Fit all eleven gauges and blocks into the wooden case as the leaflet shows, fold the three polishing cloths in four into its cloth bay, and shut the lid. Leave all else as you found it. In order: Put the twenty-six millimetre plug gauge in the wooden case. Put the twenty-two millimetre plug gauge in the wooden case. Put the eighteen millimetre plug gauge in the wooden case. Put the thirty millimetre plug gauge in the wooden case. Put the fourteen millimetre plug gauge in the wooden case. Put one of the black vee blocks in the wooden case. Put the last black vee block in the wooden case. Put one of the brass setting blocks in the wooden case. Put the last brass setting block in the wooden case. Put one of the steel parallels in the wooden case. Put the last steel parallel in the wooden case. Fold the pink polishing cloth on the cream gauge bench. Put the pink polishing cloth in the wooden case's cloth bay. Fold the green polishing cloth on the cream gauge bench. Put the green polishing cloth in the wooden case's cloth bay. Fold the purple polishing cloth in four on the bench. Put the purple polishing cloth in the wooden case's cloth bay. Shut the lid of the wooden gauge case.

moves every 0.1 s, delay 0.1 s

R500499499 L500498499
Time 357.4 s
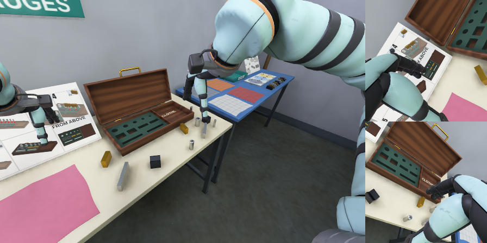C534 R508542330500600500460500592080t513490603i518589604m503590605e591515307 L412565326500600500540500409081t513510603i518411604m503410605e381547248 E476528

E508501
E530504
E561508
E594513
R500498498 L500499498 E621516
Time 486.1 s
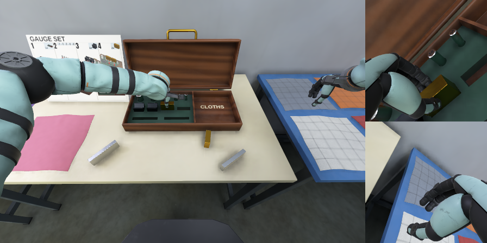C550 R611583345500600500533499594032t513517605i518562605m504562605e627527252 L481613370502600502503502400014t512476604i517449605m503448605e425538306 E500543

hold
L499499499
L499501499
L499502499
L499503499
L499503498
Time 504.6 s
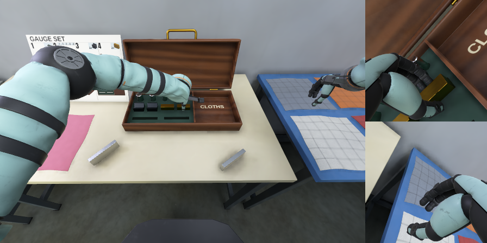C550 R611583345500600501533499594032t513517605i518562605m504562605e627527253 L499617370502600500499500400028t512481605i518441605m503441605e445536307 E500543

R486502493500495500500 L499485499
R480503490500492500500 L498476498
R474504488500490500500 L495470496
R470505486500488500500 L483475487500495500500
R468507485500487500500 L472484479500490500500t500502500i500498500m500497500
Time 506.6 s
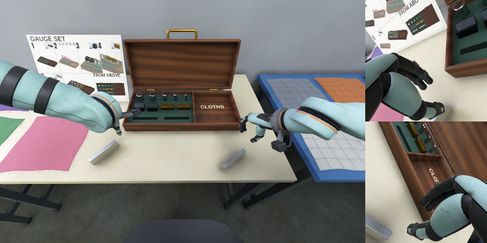C550 R551600318500600500450500587032t513517605i518562605m504562605e625533264 L438602325501600501564500423032t512483605i518439605m503438605e398512286 E500543

R487519482500495500500 L467506476499489500500e474512480
R494521483 L480516484499493500500e487514494
R499518486 L492522493500497501500e497519507
R501514489 L498520499e499520510
R501509493 L500515500e498516507
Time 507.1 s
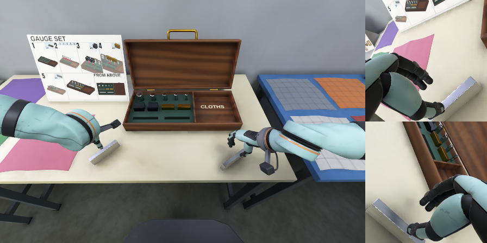C550 R544609310500600500443500582032t513517605i518562605m504562605e624540269 L424608315500600500575500434032t512483605i518439605m503438605e387520279 E500543

R500503496 L500507498e501507504
hold
R500499498 L500499499
hold
hold
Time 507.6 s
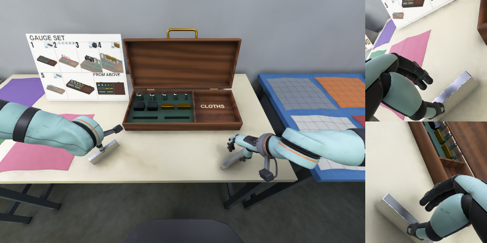C550 R544612307500600500443500582032t513517605i518562605m504562605e624541268 L424613315500600500576500434032t512483605i518439605m503438605e386523281 E500543

L500498499
hold
R501499500
hold
L501499500
hold
R500499499
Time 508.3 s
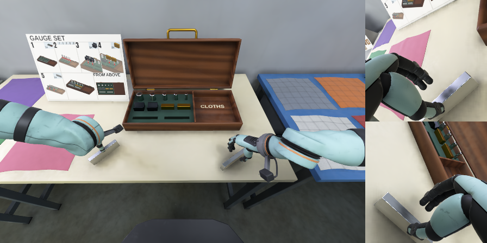C550 R545612308500600500443500582032t513517605i518562605m504562605e624541268 L424612315500600500576500434032t512483605i518439605m503438605e387523281 E500543

hold
R500501499
R500505499
R500510499
R501515500
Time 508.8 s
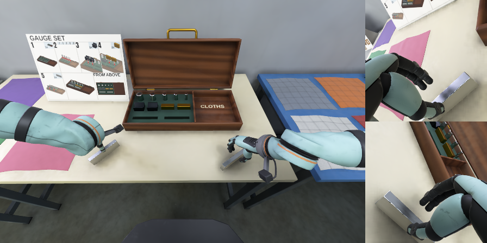C550 R545614308500600500443500582032t513517605i518562605m504562605e624542268 L425613315500600500576500434032t512483605i518439605m503438605e387523281 E500543

R501515500501501500500
R500510499
R500505499
hold
hold
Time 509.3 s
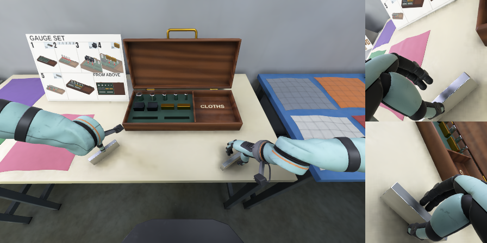C550 R545620308500600500444500583032t513517605i518562605m504562605e624547269 L424613315500600500576500434032t512483605i518439605m503438605e387523281 E500543

hold
Rt500508499i500496500m500495500
hold
Ri500496500m500495500
Rt500504500i500496500m500495500
Rt500503500i500496500m500495500
Ri500496500m500495500
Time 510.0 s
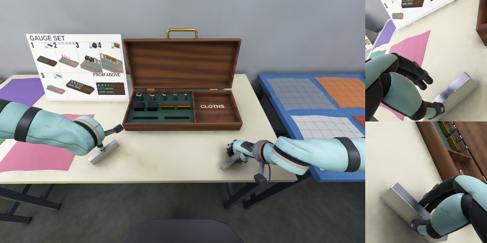C550 R545620308500600500444500583019t513525604i518557605m504556605e624547269 L424613315500600500576500434032t512483605i518439605m503438605e387523281 E500543

Rt500503500i500496500m500495500
Rt500504500i500496500m500495500
Ri500496500m500499500
Rt500499500i500495500m500500499
Rt500506498i500497499m500496498
Rt502518493i499489496m500491497
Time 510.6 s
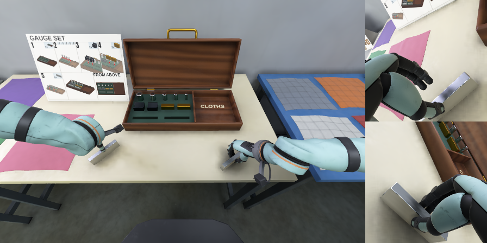C550 R545620308500600500444500583012t513527605i518551606m504552606e624547269 L425613315500600500576500434032t512483605i518439605m503438605e387523281 E500543

Rt503530486i499483492m500488495
Rt504531484i499481491m500488495
Rt504531484m501488494
Ri499481491
Rm501488494
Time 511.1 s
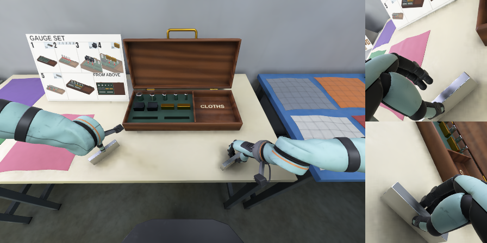C550 R545620308500600500444500583008t513529604i518550605m503550605e624547270 L424613315500600500576500434032t512483605i518439605m503438605e387523281 E500543

hold
hold
R499491502e499492502
R499482505e498485502
R499472508
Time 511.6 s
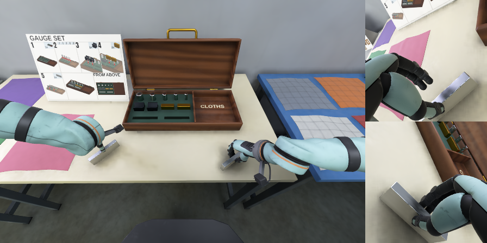C550 R545620308500600500444500583008t513529604i518550605m504550605e624546270 L424613315500600500576500434032t512483605i518439605m503438605e387523281 E500543

R499464510 L499499498
R498461512
R494463515
R485474519500504500500
R476485522500509500500
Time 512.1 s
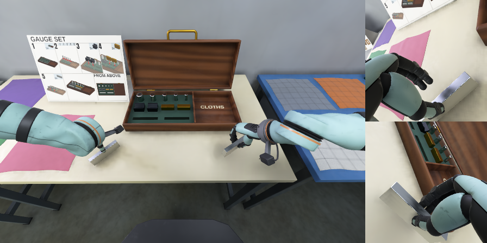C550 R544603315500600500444500583008t513529604i518550605m504550605e623536270 L424613315500600500576500434032t512483605i518439605m503438605e387524281 E500543

R469493524501511499500
R465496525502511499500
R464497524502511499500
R464498524501511499500 L500498498
R465498524501511499500
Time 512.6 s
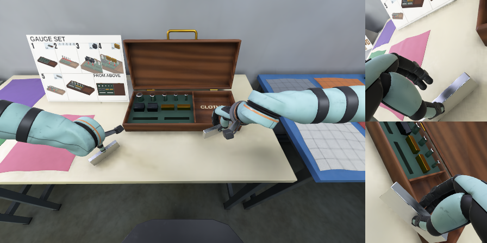C550 R528600329502600501460500592008t513529604i518550605m504550605e607538289 L424613315500600500576500434032t512483605i518439605m503438605e387524281 E500543

R465498525502512499500
R465497525502512499500
R465497525502511500500
R465498525502511500500
R466499525501511499500
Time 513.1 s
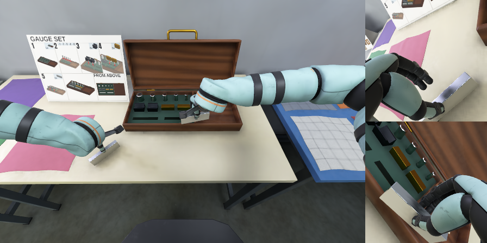C550 R508600343504600501481499598008t513529604i518550605m504550605e583540304 L425613315500600500576500434032t512483605i518439605m503438605e387524281 E500543

R468501523501511499500e451498510
R472505520502510500500e455498506
R482511513502506500500e468503503
R493517506e483505501
R500518501
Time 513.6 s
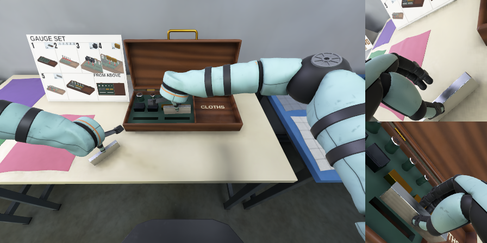C550 R493603354506600501499499600008t514529604i518550605m504550605e560539308 L425613315500600500576500434032t512483605i518439605m503438605e387524281 E500543

R502514500
R501509499
R501504499
hold
hold
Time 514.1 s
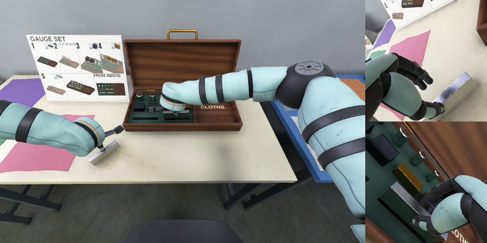C550 R492612355506600502499498600008t514529604i518550605m504550605e557543309 L425613315500600500576500434032t512483605i518439605m503438605e387524281 E500543

hold
hold
hold
R502497498
R502496498
hold
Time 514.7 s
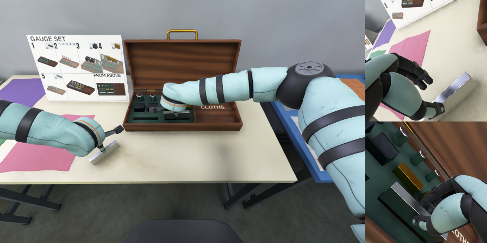C550 R492612355506600502499498600008t514529604i518550605m504550605e558543309 L425613315500600500576500434032t512483605i518439605m503438605e387524281 E500543

hold
hold
R501498499
R502500499
R502500498
R501499498
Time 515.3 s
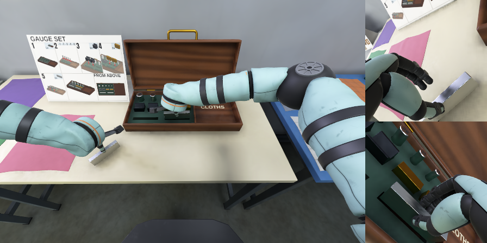C550 R493612355506600502499498600008t514529604i518550605m504550605e558543309 L425613315500600500576500434032t512483605i518439605m503438605e387524281 E500543

R501499499
R501499499
R501499499
R501499499
hold
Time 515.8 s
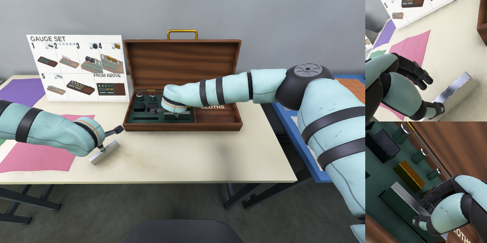C550 R493613355506600502499498600008t514529604i518550605m504550605e558544309 L425613315500600500576500434032t512483605i518439605m503438605e387524281 E500543

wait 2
R500497498
R499497498e497497500
R500497498501500501500e497495500
R501497499501500502500i498480490m500488495e500496500
R502497499500500502500e502499500
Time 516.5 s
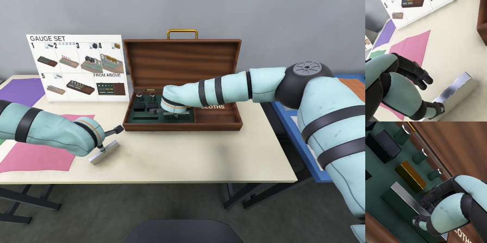C550 R492614355505600503499498600008t514529604i518550605m504550605e557543309 L425613315500600500576500434032t512483605i518439605m503438605e387524281 E500543

R502499498500500503500e504503500
R502499499500500503500
R502498499500500503500
hold
hold
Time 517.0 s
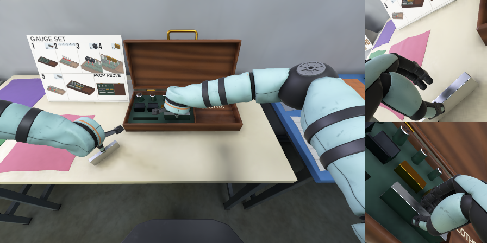C550 R492614355501600503499497600008t513529604i518550605m504550606e559543309 L425613315500600500576500434032t512483605i518439605m503438605e387524281 E500543

hold
R502500499
R502502499
R501502498
R501502498
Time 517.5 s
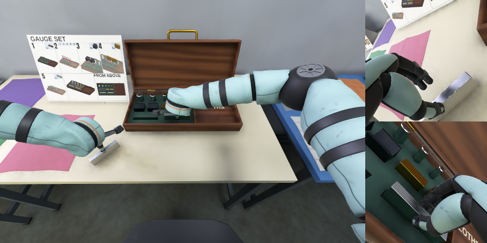C550 R493616355500600502499498600008t513529604i518550605m504550606e560544309 L425613315500600500576500434032t512483605i518439605m503438605e387524281 E500543

R501503499
R501502499
R501501498
R501501498
hold
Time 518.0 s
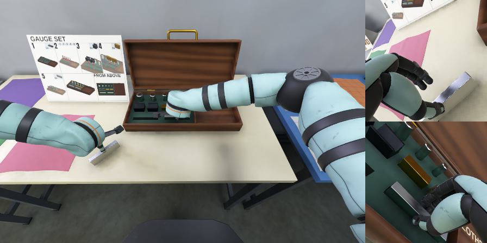C550 R493618355500600503499497600008t513529604i518550605m504550606e559546309 L425613315500600500576500434032t512483605i518439605m503438605e387524281 E500543

hold
hold
hold
hold
hold
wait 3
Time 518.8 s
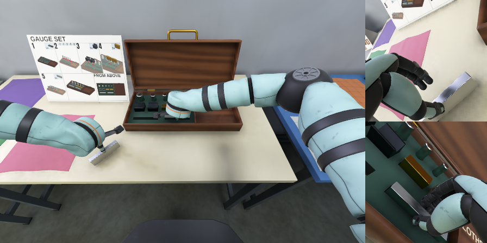C550 R493618355500600503499497600008t513529604i518550605m504550606e559546309 L425613315500600500576500434032t512483605i518439605m503438605e387524281 E500543

hold
hold
hold
hold
hold
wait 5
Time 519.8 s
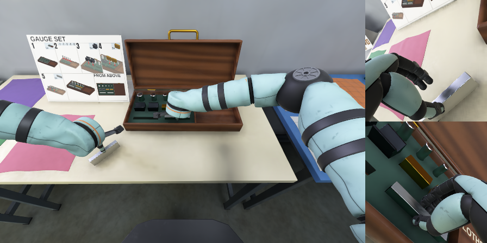C550 R493618355500600503499497600008t513529604i518550605m504550606e559546309 L425613315500600500576500434032t512483605i518439605m503438605e387524281 E500543

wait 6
Rt504530485m500488494
hold
hold
hold
hold
hold
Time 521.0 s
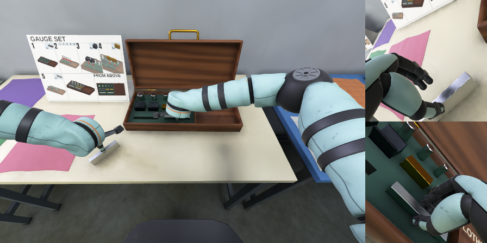C550 R493618355500600503499497600008t514529604i518550605m504550606e559546309 L425613315500600500576500434032t512483605i518439605m503438605e387524281 E500543

hold
hold
hold
hold
hold
hold
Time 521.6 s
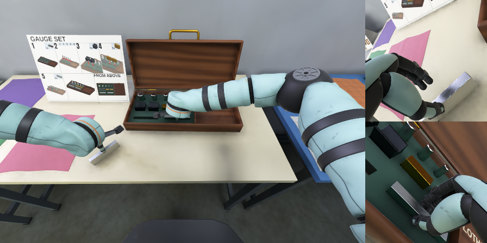C550 R493618355500600503499497600008t514529604i518550605m504550606e559546309 L425613315500600500576500434032t512483605i518439605m503438605e387524281 E500543

R500499499t503524489i499484492m500490495
Rt501510497i499493498m500496499
R501499498t500499500i500501500m500501500
Rt500499500i499501500m500501500
Rt500498500i500501500m500502500
Rt500498500i500501500m500502500
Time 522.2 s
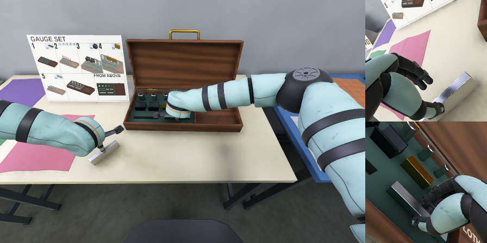C550 R493618355500600503499497600011t514528604i518552605m504552606e559546309 L425613315500600500576500434032t512483605i518439605m503438605e387524281 E500543

Rt500494500i500504500m500505500
Rt499492500i500506499m500506499
Rt499492500i500506499m499506499
Rt499493501i500502500m499503500
Rm499500500
Rt499496501
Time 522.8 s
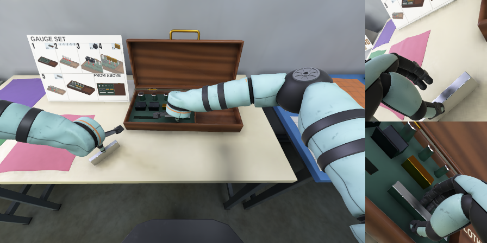C550 R493618355500600502499498600025t513521604i518558605m503559605e559546309 L425613315500600500576500434032t512483605i518439605m503438605e387524281 E500543

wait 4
R501499499t499498500
R501494499
R501486499t499499500
R502476499t500502500
R505469498
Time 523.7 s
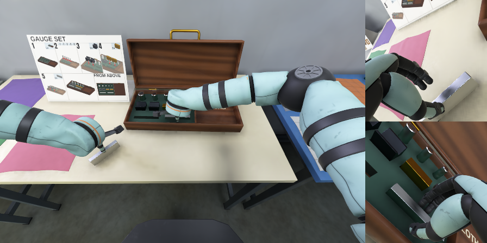C550 R493616355500600502499498600026t512519604i518558605m503558605e560544309 L425613315500600500576500434032t512483605i518439605m503438605e387524281 E500543

R518470494 L501500499
R531476489 L501503499
R540481487 L502507499e500510504
R545484485499500500500 L502510499e496515503
R546485485 L501511499e494520502
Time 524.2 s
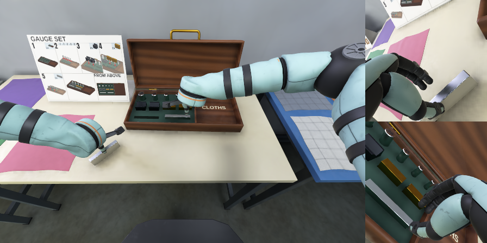C550 R504602351500600503499497600024t512521604i518558605m503558605e573533306 L425615315500600500576500434032t512483605i518439605m503438605e387525282 E500543

R545485485 L501510498e492523499
R545486485 L501507498e494519499
R545484485498501500500 L500503499e496509499
R546486484 Le499506500
R544486485499500499500
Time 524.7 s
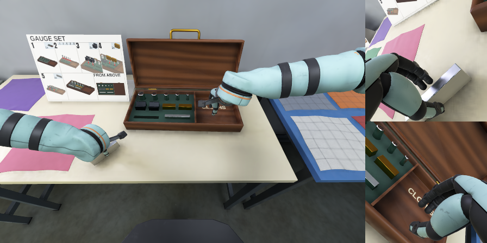C550 R528595344499600502499498600024t512521604i518558605m503558605e596526295 L425620315500600500576500434032t512483605i518439605m503438605e384534282 E500543

R539488487
R532490489
R523492492499500500500 L500499499
R515494495
R507497497
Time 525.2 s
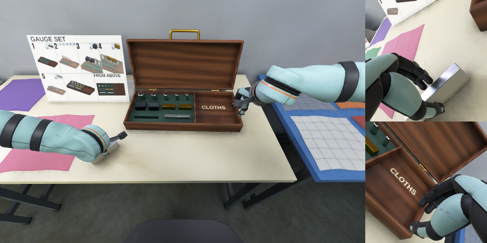C550 R547589338500600501499499600024t512521604i518558605m503558605e611523281 L425621315500600500576500434032t512483605i518439605m503438605e384535282 E500543

R502498498
hold
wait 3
R499499499
hold
hold
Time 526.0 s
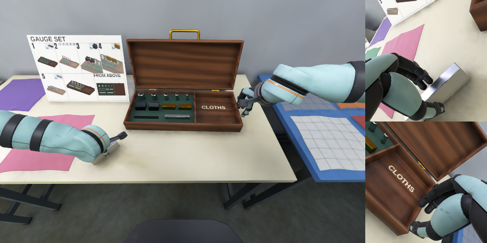C550 R549589337500600500499500600024t512521604i518558605m503558605e613523279 L425621315500600500576500434032t512483605i518439605m503438605e384535282 E500543

hold
Lt501494500i500504500m500505500
hold
Lt501494500i500504500m500505500
Lt500495500i500504500m500505500
Lt500496500i500504500m500505500
Lt500496500i500504500m500505500
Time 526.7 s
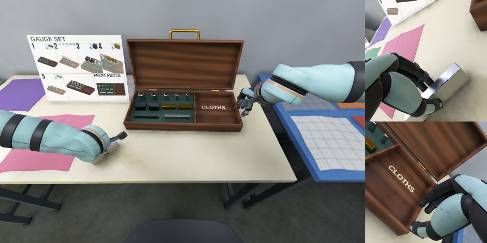C550 R549589337500600500499500600024t512521604i518558605m503558605e613523279 L425621315500600500576500434020t513477605i518443605m503444605e384535282 E500543

Lt500495500i500504500m500505500
Lt500495500i500504500m500505500
Lt499500500i500504500m500503500
Lt500500499i500505500m500500499
Lt500491498i500503499m500503499
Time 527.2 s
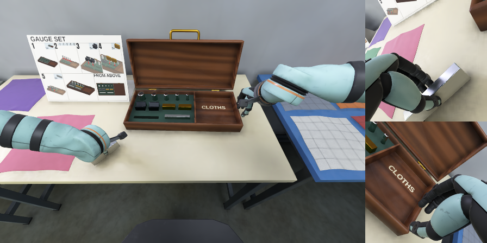C550 R549589337500600500499500600024t512521604i518558605m503558605e613523279 L425621315500600500576500434011t513473605i518449605m503449606e384535282 E500543

Lt502478492i499510496m500507497
Lt504468485i499517491m500511495
Lt504467482i499520490m501512494
Lt504468483m501513494
Li497519491
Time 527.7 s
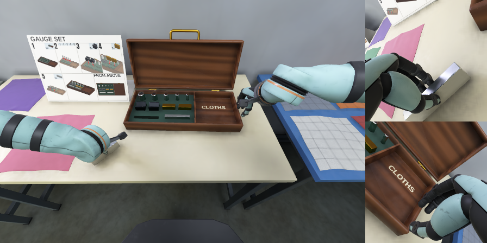C550 R549589337500600500499500600024t512521604i518558605m503558605e613523279 L425621315500600500576500434008t513470604i519450605m503450605e384535282 E500543

hold
hold
hold
L502490501
L503480504
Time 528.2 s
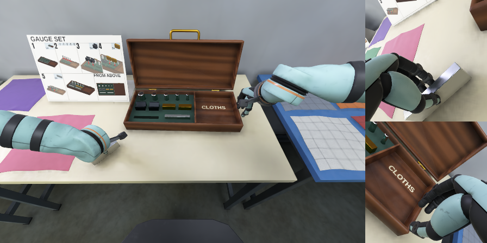C550 R549589337500600500499500600024t512521604i518558605m503558605e613523279 L425621315500600500576500435008t513471604i521451605m503450605e384535282 E500543

L505471505
L507463506
L508459509
L510462511499501500500
L514475516499507500500
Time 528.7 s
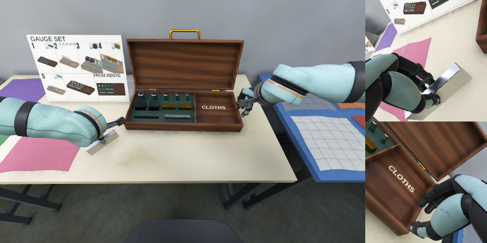C550 R549589337500600500499500600024t512521604i518558605m503558605e613523279 L427605319500600500576500434008t513471604i521451605m503449606e384527279 E500543

L517488520500514501500
L518495522500517501500
L518497522500517501500
L519498522500517500500t505468483i495519490
L519498522501518500500
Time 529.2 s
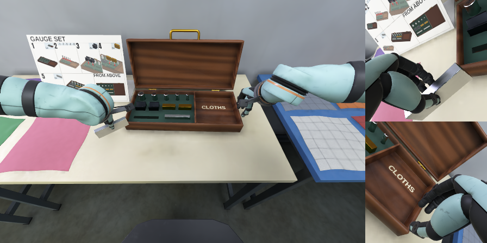C550 R549589337500600500499500600024t512521604i518558605m503558605e613523279 L436599330498600499558500419008t513471604i521451605m503449606e388525283 E500543

L519498522501518500500
L519498522500517500500
L519499522500517500500
L519498522501517501500
L519498522501517501500
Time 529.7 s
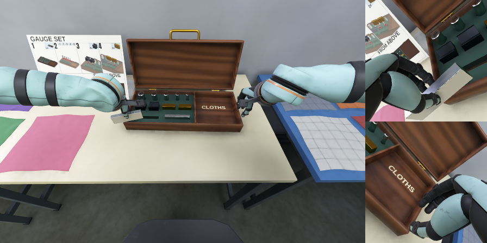C550 R549589337500600500499500600024t512521604i518558605m503558605e613523279 L447600343497600499529499404008t513471605i521451605m503450606e392530288 E500543

L519499522500517500500e511505510
L518501521500518500500
L516503518501516500500
L510512511501510500500
L505519505
